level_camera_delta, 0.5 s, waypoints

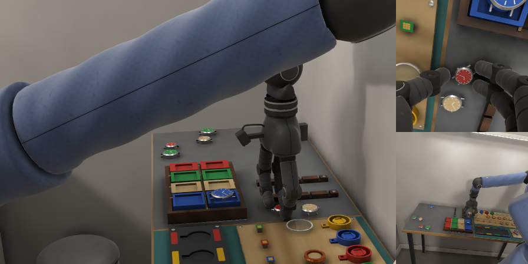R 133 527 1142, 0 100 1, -20 -1 98, 33, tips 0 -28 176, 15 27 178, -15 27 178. Base. Camera 550, -1 32 95, 100 5 0

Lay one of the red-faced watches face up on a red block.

R500429500500500500501t500499500i500499500m500500500 B500500500
